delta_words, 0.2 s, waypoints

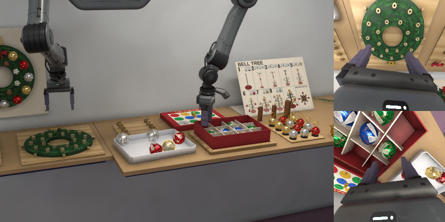R 180 711 1987, 0 100 0, -32 0 -95, 63. L -459 639 1952, 0 100 0, -98 0 -18, 94. Base. Camera 818, 0 32 95, 100 0 0

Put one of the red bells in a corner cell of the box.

R left 40 down 3 near 10 cw 9 L right 0 B500500500
